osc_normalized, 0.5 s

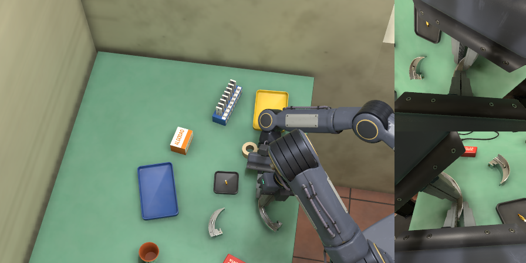R 439 234 19, -62 52 -58, 65 76 -3, 11. L 409 242 34, 8 40 -91, -32 -86 -41, 0. Camera -254 717 1807, 47 -20 -86, -47 -88 -5

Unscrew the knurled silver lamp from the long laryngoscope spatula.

[0.000, 0.000, 0.000, 0.000, 0.000, 0.000, 1.00, 0.010, 0.035, 0.008, -0.003, 0.004, 0.000, 1.00]
